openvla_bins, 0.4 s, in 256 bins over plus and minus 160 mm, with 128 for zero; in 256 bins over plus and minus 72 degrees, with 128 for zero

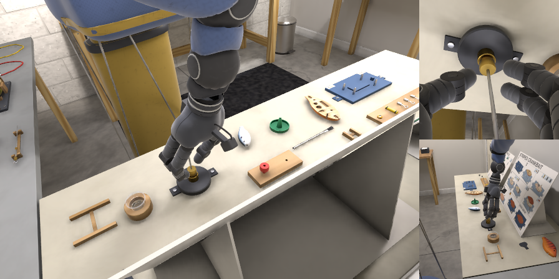R -44 52 572, -19 63 75, -73 42 -54, 30, tips 0 -27 177, 15 26 178, -15 26 178. Base. Camera 484, -10 -74 -66

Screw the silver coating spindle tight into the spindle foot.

128 131 133 121 74 79 50 128 128 128 128 128 128 128 128 128 128 128 128
